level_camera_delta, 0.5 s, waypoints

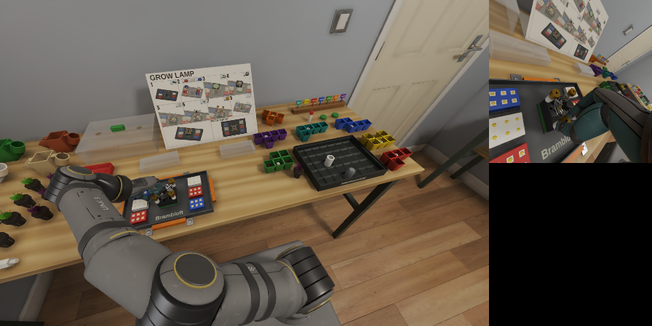R -272 479 293, 1 100 0, 67 -1 74, 3, tips 18 28 104, 13 50 105, 6 38 53. Base. Camera 549, 0 74 67, 100 0 0

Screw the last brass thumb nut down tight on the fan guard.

R498500501500529501497t502533481i508466479m500500500 B500500500
